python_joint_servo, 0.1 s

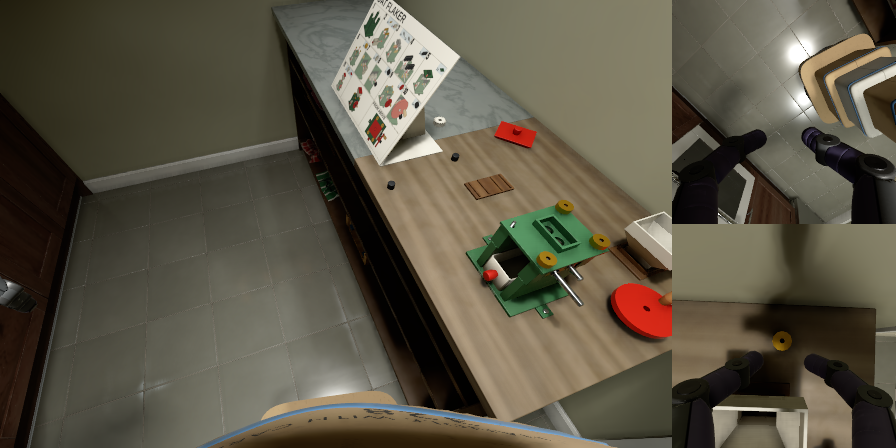R joints 99 72 -123 52 -61 -1 -119, 321 -762 86, 7 -35 -93, -98 -20 0, 35, tips 0 -26 146, 0 25 146. L joints 147 54 -125 137 -77 31 -128, 270 332 256, 0 0 -100, -41 -91 0, 30, tips 0 24 146, 0 -23 146. Torso joints 592. Base. Camera 89 -11 572, 59 -7 -80, -13 -99 0
right.servo_j([1.722, 1.265, -2.148, 0.903, -1.060, -0.018, -2.069])
right.gripper.move(0.035)
right.move_thumb(0.000, -0.026, 0.146)
right.move_index(0.000, 0.025, 0.146)
left.servo_j([2.572, 0.942, -2.185, 2.383, -1.339, 0.536, -2.240])
left.gripper.move(0.030)
left.move_thumb(0.000, 0.024, 0.146)
left.move_index(0.000, -0.023, 0.146)
torso.move(0.592)
base.move(0.000, 0.000, 0.000)

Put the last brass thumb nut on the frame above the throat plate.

right.servo_j([1.727, 1.268, -2.147, 0.910, -1.065, -0.023, -2.067])
right.move_index(0.000, 0.026, 0.147)
